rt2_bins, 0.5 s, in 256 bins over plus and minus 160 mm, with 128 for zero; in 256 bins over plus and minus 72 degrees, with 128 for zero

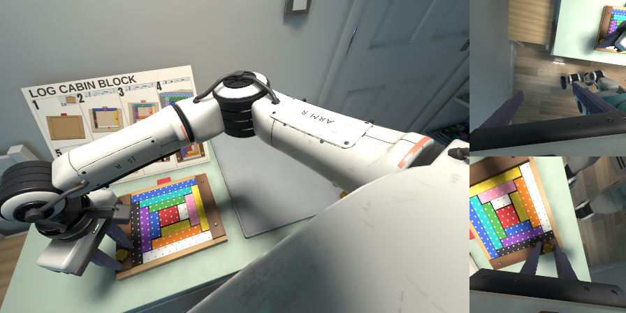R 393 85 46, 0 0 -100, -74 68 0, 34. L 260 402 307, 0 0 -100, 0 -100 0, 128. Base. Head -34 48. Camera 135 -44 524, 55 -38 -74, -56 -83 0

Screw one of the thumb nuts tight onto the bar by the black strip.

0 128 128 128 128 128 131 255 128 128 128 128 128 128 0 128 128 128 128 128
